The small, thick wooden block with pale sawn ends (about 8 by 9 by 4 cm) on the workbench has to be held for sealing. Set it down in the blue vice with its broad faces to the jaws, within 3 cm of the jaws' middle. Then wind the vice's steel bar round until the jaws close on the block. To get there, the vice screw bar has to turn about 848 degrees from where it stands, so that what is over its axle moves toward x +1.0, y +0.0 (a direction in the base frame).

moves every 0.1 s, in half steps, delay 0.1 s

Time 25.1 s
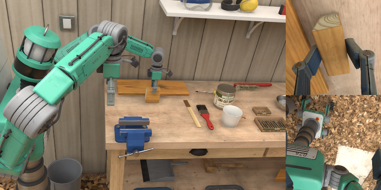C533 R482641464500600500511500401116e438615397 L535722614500600500510500401037e451649619

L489430463e494476484
L483430437e492470480
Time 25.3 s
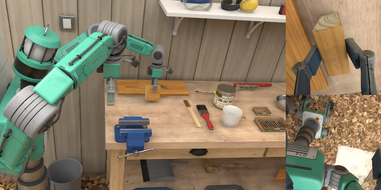C533 R482641464500600500511500401116e438615397 L534716612500600500510500401037e449646618

L476442418
L473450409
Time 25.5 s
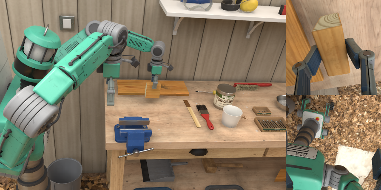C533 R482641464500600500511500401116e438615397 L533710607500600500510500401037e448644617

L473452406
L473452406
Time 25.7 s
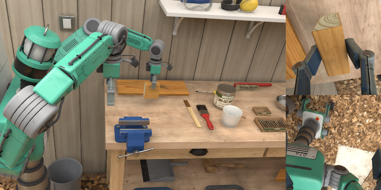C533 R482641464500600500511500401116e438615397 L530705597500600500510500401038e447639613

L474454407e499474463
L474454407500498500500e500478461
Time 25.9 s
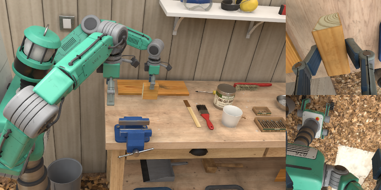C533 R482641464500600500511500401116e438615397 L527699584500600500510500401038e445633607

L473454409
L473456406
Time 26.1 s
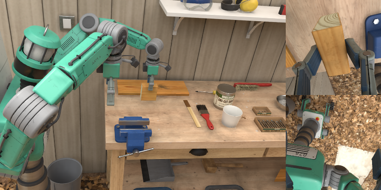C533 R482641464500600500511500401116e438615397 L525696577500600500511500401038e445632605

L471460405
L471464405
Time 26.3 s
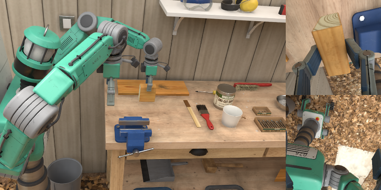C533 R482641464500600500511500401116e438615397 L521690564500600500511500401038e443627597

L472468403e505488450
L472474403
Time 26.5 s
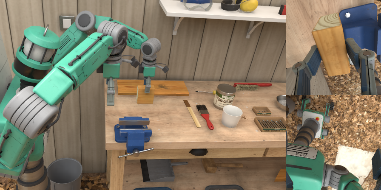C533 R482641463500600500511500401116e438615397 L519688556500600501511500401038e443625594

L472482403
L472490400
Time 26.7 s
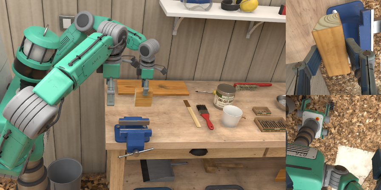C533 R482641463500600500511500401116e438615397 L516685545500600501511501401037e443624589

L472494400
L472500410
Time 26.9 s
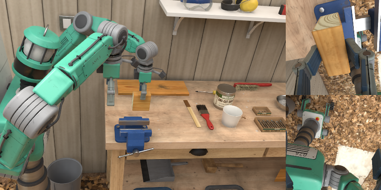C533 R482641463500600500511500401116e438615397 L513684534500600501511500401038e443623582

L476506422e510506454
L482510446
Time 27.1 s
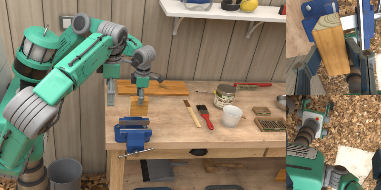C533 R482641463500600500511500401116e438615397 L511685523500600501511501401037e443622575

L489510470
L494504488
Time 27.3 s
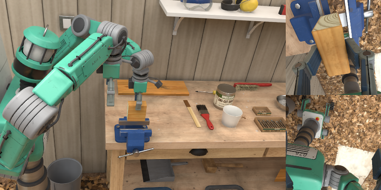C533 R482641463500600500511500401116e438615397 L509687516500600501511501401037e444623570

hold
hold
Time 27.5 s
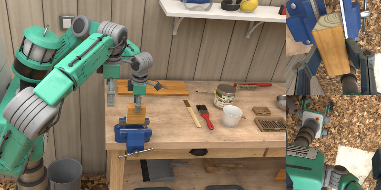C533 R482641463500600500511500401116e438615397 L509687515500600500511500401037e444623570

hold
hold
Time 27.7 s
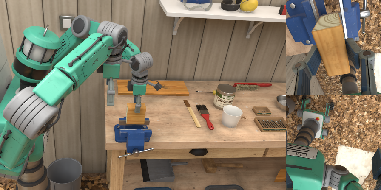C533 R482641463500600500511500401116e438615397 L508687515500600500511500401037e444623570

hold
L497498505
L497498508
hold
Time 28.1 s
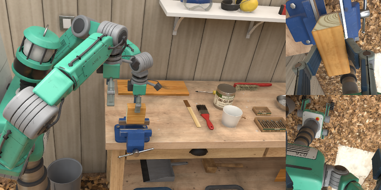C533 R482641463500600500511500401116e438615397 L508687515500600500511500401037e444623570

hold
hold
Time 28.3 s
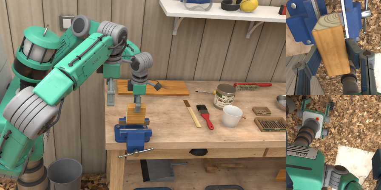C533 R482641463500600500511500401116e438615397 L508687515500600500511500401037e444623571

L499506502
L499518502
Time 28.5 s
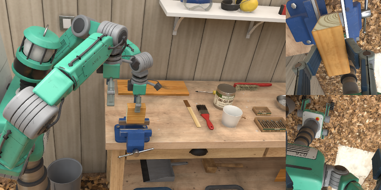C533 R482641463500600500511500401116e438615397 L509688515500600500511500401037e444623571

L499536502
L498546503
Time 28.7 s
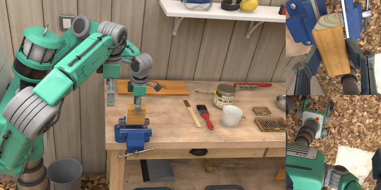C533 R482641463500600500511500401116e438615397 L509691515500600500511500401037e445623570

L498552503
L498552503
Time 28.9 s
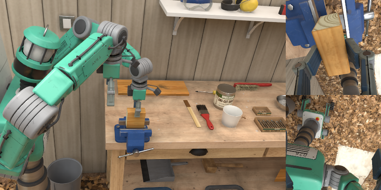C533 R482641463500600500511500401116e438615397 L509695515500600500511500401037e445624570

L497546501e520518502
L497536501
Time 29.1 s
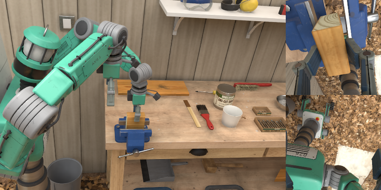C533 R482641463500600500511500401116e438615397 L509702516500600500511500401037e447625570

L496524502
L496512502
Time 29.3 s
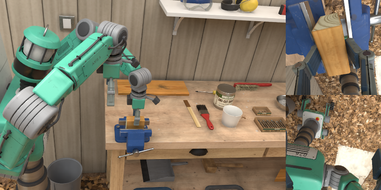C533 R482641463500600500511500401116e438615397 L509706516500600500511500401037e449627571

L496502502
hold
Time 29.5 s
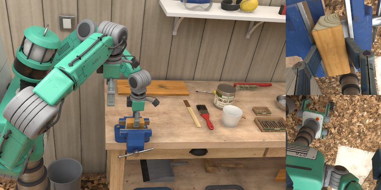C533 R482641463500600500511500401116e438615397 L509708516500600500511500401037e449627571

hold
L499500502500500500526
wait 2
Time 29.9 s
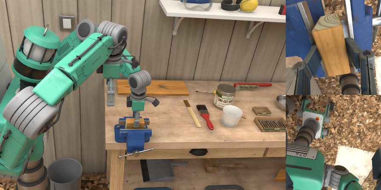C533 R482641463500600500511500401116e438615397 L509708516500600500511500401037e449627571

hold
hold
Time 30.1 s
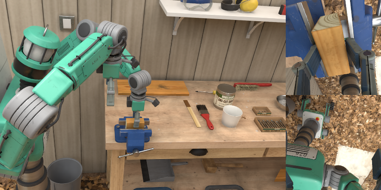C533 R482641463500600500511500401116e438615397 L509708516500600500511500401058e449627571

L496496502
hold
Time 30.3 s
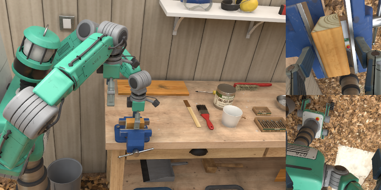C533 R482641463500600500511500401116e438615397 L509708516500600500511500401064e449627571

hold
hold
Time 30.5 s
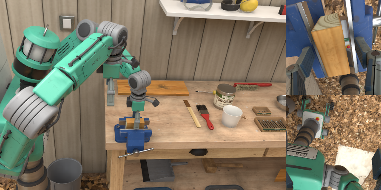C533 R482641463500600500511500401116e438615397 L509708516500600500511500401064e449627571

R501508506503500499471 L497486501500500500540
R506522509507500500460 L496472502500500500540
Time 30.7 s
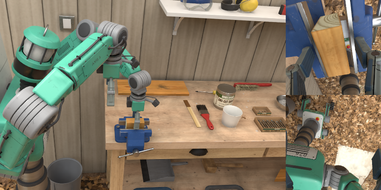C533 R483642463500600501511501401116e438615396 L509707516500600500511500401064e449627571

R515544513518500503460 L498450503500500500540
R524564519529500503460 L497432508500500500540
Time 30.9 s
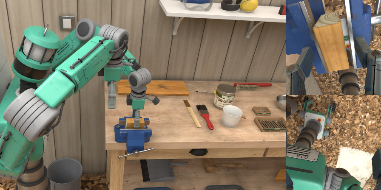C533 R484645464499600504511504401116e439616396 L509705516500600500511500401069e448626571

R530578520538500505460e537554440 L495422525500500500537
R530582523545500505460e541568431 L494424547
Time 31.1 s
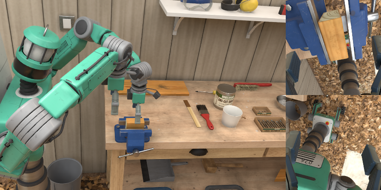C533 R487653466498599517511517402079e441619391 L508697517500600500511500401104e446625571

R529582525550500505460 L492442572
R529578525553500505460 L487460589e477488565
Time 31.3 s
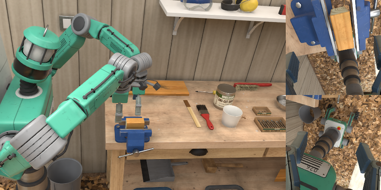C533 R491665469495592538510538408076e447630380 L508688525501600500511500401116e441621578

R527572524553500505460 L486472595e479494568
R526570523553500505460 L488476594
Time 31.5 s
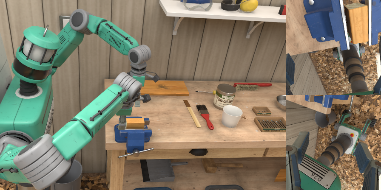C533 R494671471494586551510551415063e449635376 L507685533500600500511500401116e440620582

R527570521553500505460 L488478587
R527570521553500505464 L488480574
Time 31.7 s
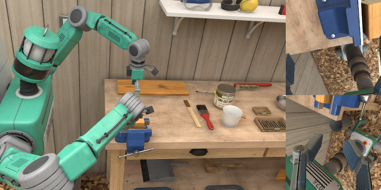C533 R498681474491571570508571430025e453649367 L506683545501600500511500401116e435619593

R527572521553500505500 L491486555
R528574519553502505500 L496490534
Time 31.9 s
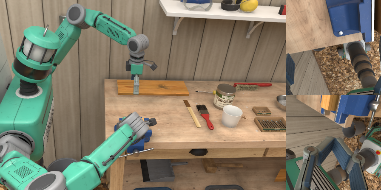C533 R501689476490556582507583445000e456660363 L505681551500600500511500401116e432619597

R531580519551502506500 L497494515
R531584522550500505500
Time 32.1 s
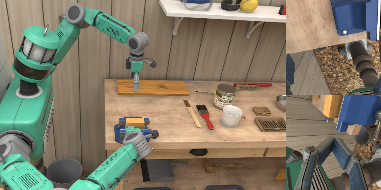C533 R504698479489539592504592462000e460672361 L505681553500600500511500401116e432619598

R533586523545500505500
R531584526537502503500
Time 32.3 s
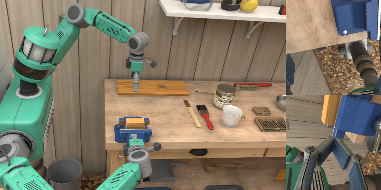C533 R507705480488526596503597474000e462678361 L505681553500600500511500401116e432619598

R523564538523502502500
R511538547
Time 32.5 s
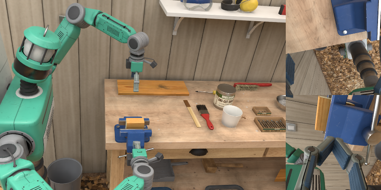C533 R511716484488513599501599487000e467693364 L505681553500600500511500401116e432619598

R503516541
R499502529
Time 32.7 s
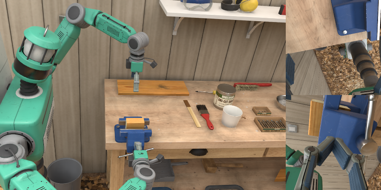C533 R512718489488512599501599488000e470695368 L505681553500600500511500401116e432618598

R499498516
hold
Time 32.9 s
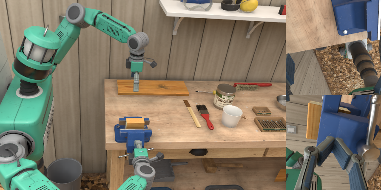C533 R512718491489512599501599488000e471695369 L505681553500600500511500401116e432618598

hold
hold
hold
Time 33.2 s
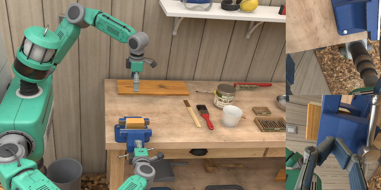C533 R512718491489512599501599488000e471695369 L505681553500600500511500401116e432618598

hold
R497494501
R496494502
hold
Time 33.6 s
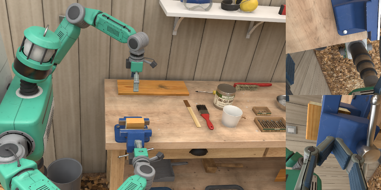C533 R512718491489512599501599488000e471695369 L505681553500600500511500401116e432618597

hold
hold
R521500505
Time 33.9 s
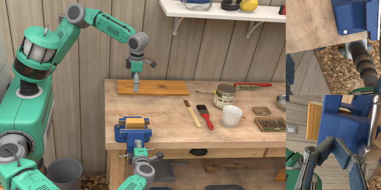C533 R512718491489512599501599488000e471695369 L505681553500600500511500401116e432618597

R544508506
R559530509
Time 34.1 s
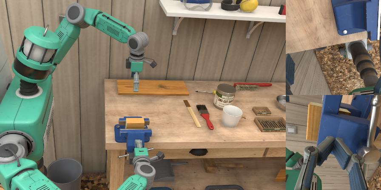C533 R515718491489512599501599488000e473696371 L504681553500600500511500401116e432618597

R559554509
R536580508
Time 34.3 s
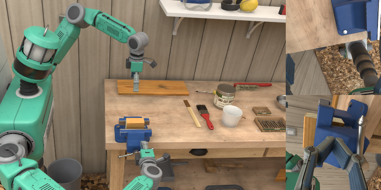C533 R520721492489512599501599488000e475697374 L505681553500600500511500401116e432618597

R511602505
R472602502
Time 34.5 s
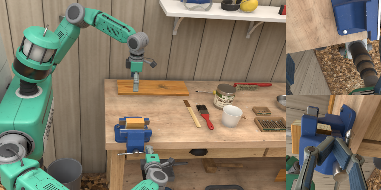C533 R525729492488512599502599488000e477701377 L504681553500600500511500401116e432618597

R435588499
R406546496
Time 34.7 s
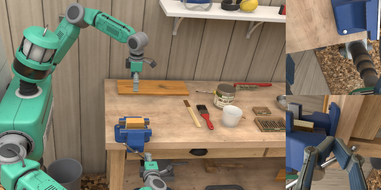C533 R521742492489512599501599488000e475709376 L505681553500600500511500401116e432619597

R389508491
R394464492
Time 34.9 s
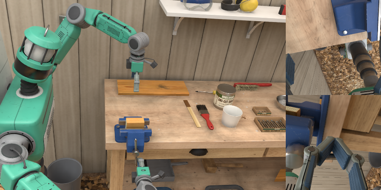C533 R512746492490512599501599488000e471710371 L505681553500600500511500401116e432618598

R404430494
R444400500
